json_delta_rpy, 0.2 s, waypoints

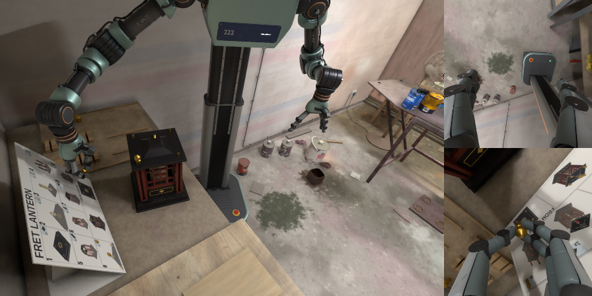R 391 -581 994, -1 7 -100, 92 -39 -4, 4, tips 0 -9 145, 12 14 146, -12 10 146. L 270 285 1056, 0 0 -100, 0 -100 0, 126, tips 0 75 145, 12 -74 147, -12 -74 147. Base. Camera 1030 -294 1669, -72 20 -67, 17 98 11

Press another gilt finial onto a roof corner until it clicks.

{"right": {"position": {"x": 0.2, "y": 0.0, "z": 0.1}, "rotation": {"roll": 0.0, "pitch": -0.1, "yaw": 0.0}, "grip": 0.00, "thumb": {"thumb_x": 0.0, "thumb_y": 9.4, "thumb_z": -4.1}, "index": {"index_x": 0.0, "index_y": -7.9, "index_z": -2.8}, "middle": {"middle_x": 0.0, "middle_y": -5.5, "middle_z": -2.1}}, "left": {"position": {"x": -0.1, "y": -0.1, "z": 0.0}}, "base": {"forward": 0.7, "left": -5.6, "turn_left": 5.1}}
